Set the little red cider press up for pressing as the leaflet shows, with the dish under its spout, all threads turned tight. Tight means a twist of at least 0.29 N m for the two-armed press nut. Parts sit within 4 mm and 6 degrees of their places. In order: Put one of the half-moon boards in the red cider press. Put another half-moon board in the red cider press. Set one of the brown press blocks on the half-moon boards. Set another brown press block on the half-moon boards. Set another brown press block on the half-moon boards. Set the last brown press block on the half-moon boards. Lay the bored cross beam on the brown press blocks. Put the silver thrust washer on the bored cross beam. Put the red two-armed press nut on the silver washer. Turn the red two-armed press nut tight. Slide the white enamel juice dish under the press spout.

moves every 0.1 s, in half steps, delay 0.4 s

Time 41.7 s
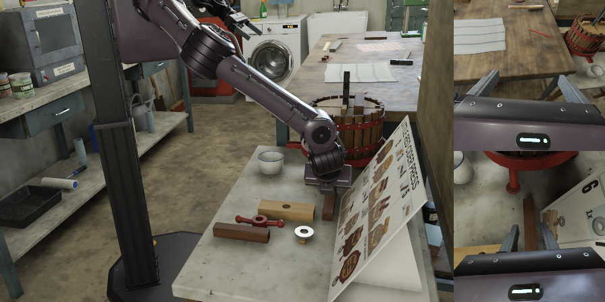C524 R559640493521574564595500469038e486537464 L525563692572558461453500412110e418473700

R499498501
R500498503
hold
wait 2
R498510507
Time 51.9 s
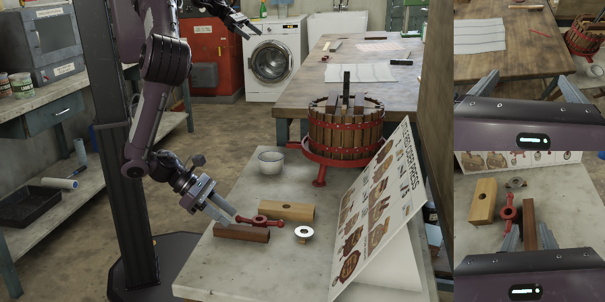C524 R492643470575562476469500405038e465538457 L525563692572557461453500412110e418473700

R514522495
R520534495
R519538494
R514534495
R509524498500500500477
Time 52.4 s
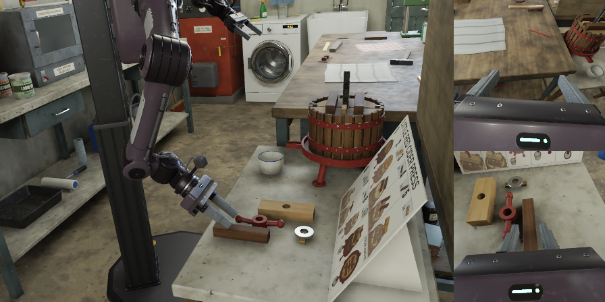C524 R493645469575562476469500405038e465539458 L525563692572557461453500412110e418473700

R503512497
R499506499
hold
hold
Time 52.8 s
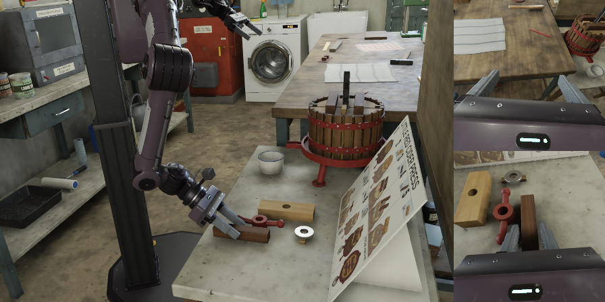C524 R497652468575562476469500405038e465543459 L525563692572558461453500412110e418473700

hold
hold
hold
R500480500
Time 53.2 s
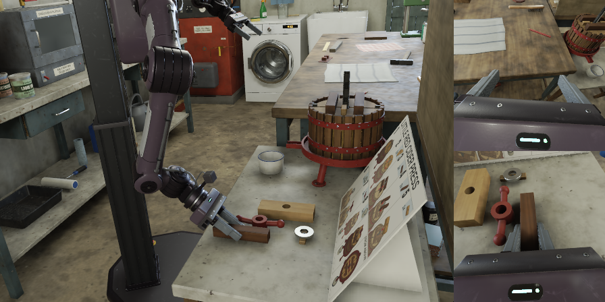C524 R497654468575562476469500405027e465544460 L525563692572557461453500412110e418473700

R501460501
R514444512
R527432527
R542428540500502500500
R553426546500504500500
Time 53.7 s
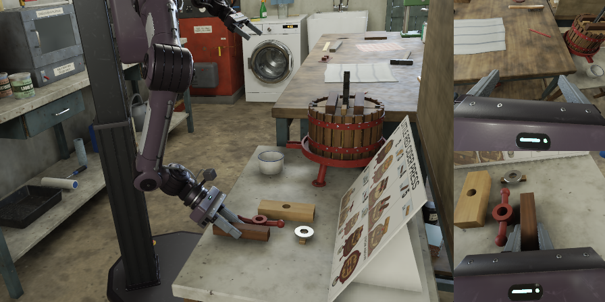C524 R498651468574562476469500405027e465543459 L525563692572557461453500412110e418473700

R557428551500506497500
R558430552500506497500
R560432554500506500500
R561432555500506500500
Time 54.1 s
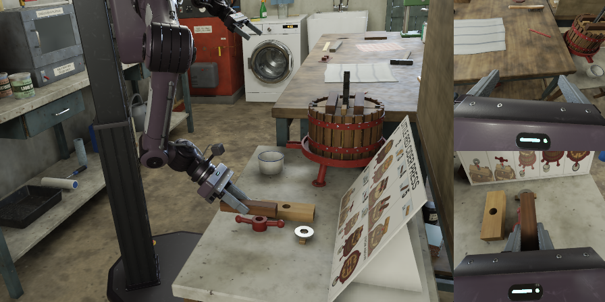C524 R503638473574562475468499405027e467532456 L525563692572557461453500412110e418473700

R561434555
R561434555501504499500
R561434555501506499500
R562436557
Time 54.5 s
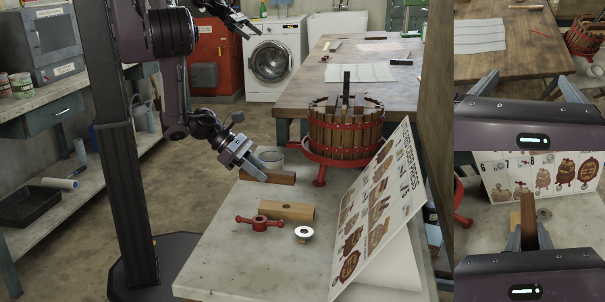C524 R518621486573562471463499407027e469525454 L525563692572557461453500412110e418473700

R562436557499502499500
R561438555499502499500e524518511
R550450546501502499500e515512508
R538460536e501524507
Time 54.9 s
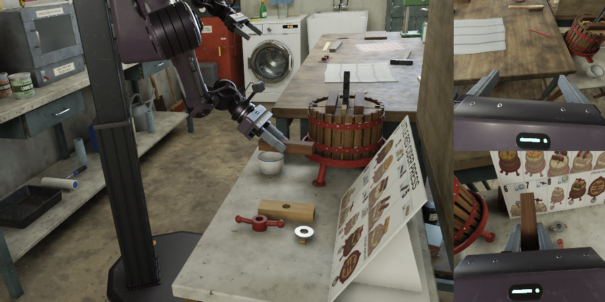C524 R532607499572562468460500408027e471524455 L525563692572557461453500412110e418473700

R531466531e498540510
R537464534e505550517
R552452545
R561442555
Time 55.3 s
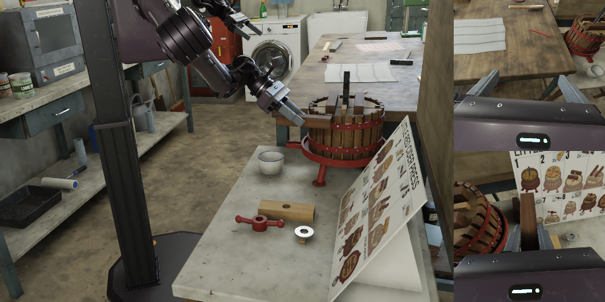C524 R545595510571562467459500409027e475528457 L525564692572557461453500412110e418473700

R565440563500498500500
R562440565500496500500
R559440568
R558442569500496497500
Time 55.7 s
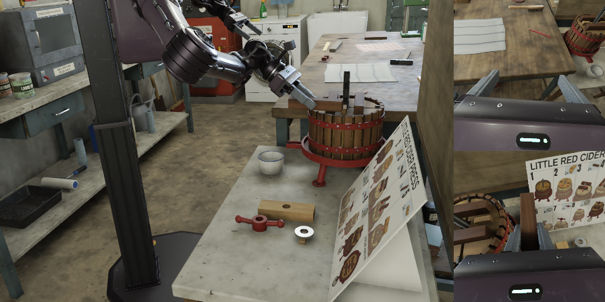C524 R555586519571562467458500409027e477538460 L525563692572557461453500412110e418473700

R555446572500494497500
R551450578501492499500
R550452582500492500500e561512582
R544462581500494500500e557502581
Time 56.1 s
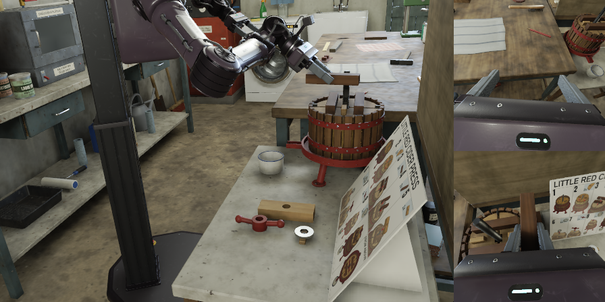C524 R570573533572562468460500408027e488549472 L525563692572557461453500412110e418473700

R537480577501494499500e545502573
R529506565501494499500
R521538543501494499500
R509566522
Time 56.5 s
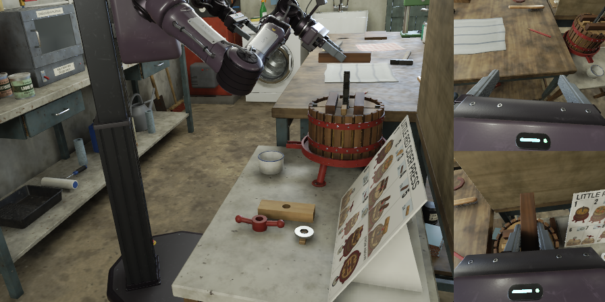C524 R581563549573562471464499407027e502553488 L525563692572557461453500412110e417473700

R499588501
R493586490500498500500
R494566487
R493538490
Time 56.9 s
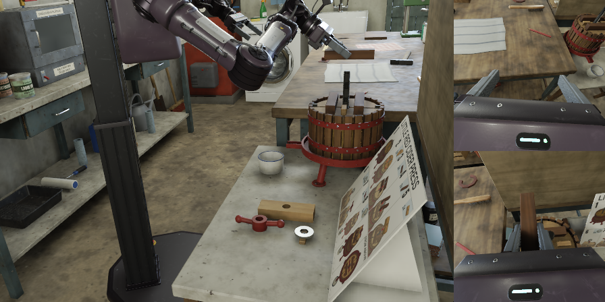C524 R588565563574562475468500405027e509555501 L525564693572557461453500412110e417473700

R495514494
R497502497
hold
hold
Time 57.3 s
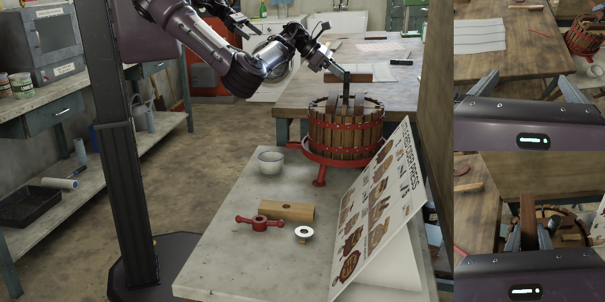C524 R588583563575562475469500405027e505559499 L525563692572557461453500412110e417473700

R497512497
R499526499501500501500
R499530499
R497526497
R497522497
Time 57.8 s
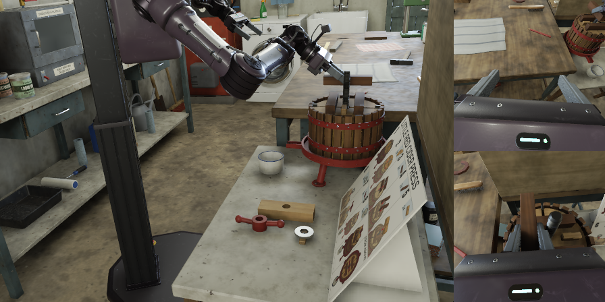C524 R588584563575562475469500405027e504559499 L525563693572557461453500412110e417473700

R499516496501500499510
R499508499500500500508
hold
hold
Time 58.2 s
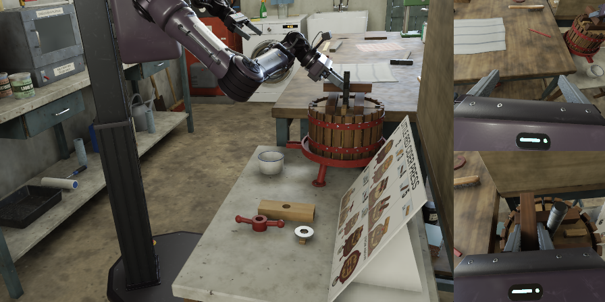C524 R588591563574563476469500405027e502561499 L525563693572557461453500412110e417473700

hold
hold
hold
hold
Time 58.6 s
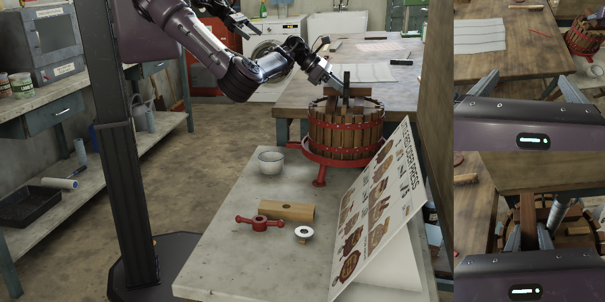C524 R588593562574562476469500405027e502561499 L525563693572557461453500412110e417473700

R489482499
R479464503
R473452503
R466450496
R455462471e500476465
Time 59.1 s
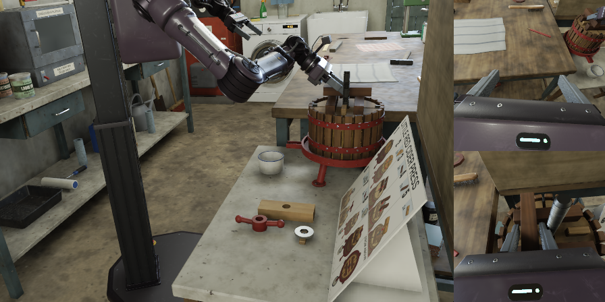C524 R588593563574563476469500405035e502561499 L525563693572557461453500412110e417473700

R443480443497498500488
R439494423493488498500
R436506415489476497500
R436520415485466495500
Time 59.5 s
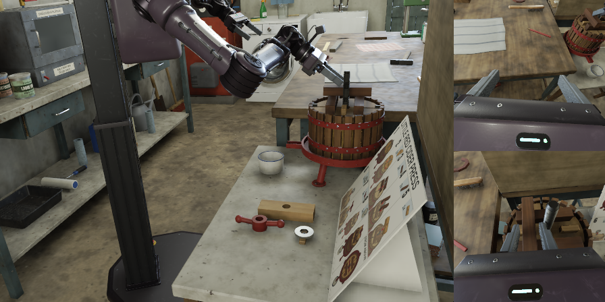C524 R582584563574562476469500405035e504557496 L525563693572557461453500412110e417473700

R439534423482462492500
R441550435482462489500
R446564444481464488500
R454576450481468488500
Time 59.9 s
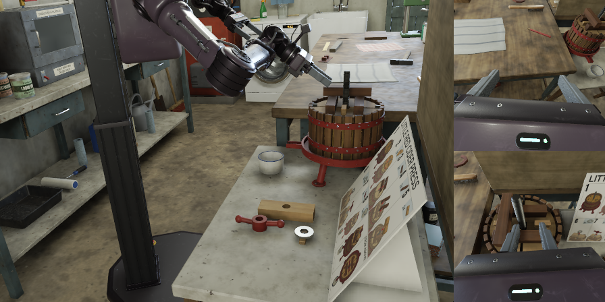C524 R569582549577561480479495402033e494551478 L525563692572557461453500412110e417473700

R464584454482472486500
R481590455485476487500
R499592457485480487500
R520592460484482485500
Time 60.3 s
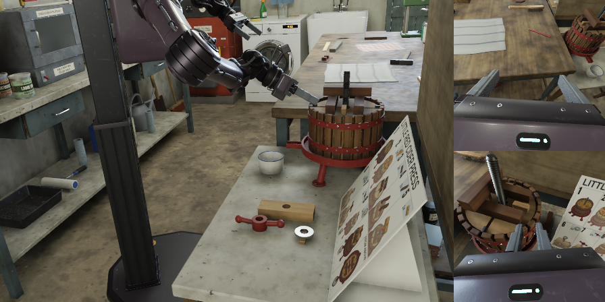C524 R557590535584554494503484401023e478538461 L525563692572557461453500412110e418473700

R537588461487486485500
R550584463488490487500
R557582465489492488500
R559580470493496493500
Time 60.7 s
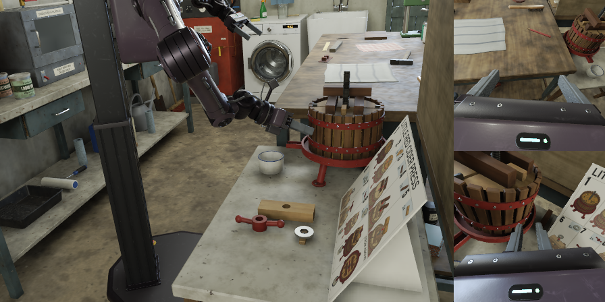C524 R552612524589545506522468408023e474538460 L525563692572557461453500412110e418473700

R556574476
R543556488
R527538497499500501500
R511518501
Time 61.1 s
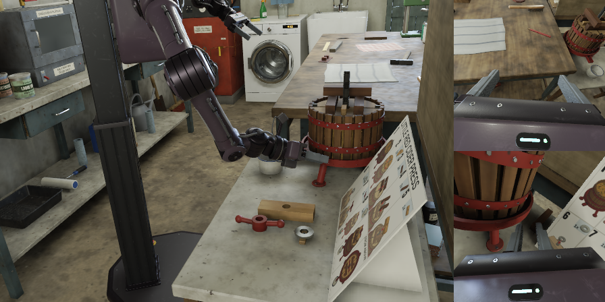C524 R562631516593535510526457414023e476550466 L525563692572558461453500412110e418473700

hold
hold
R513502502
R527506506
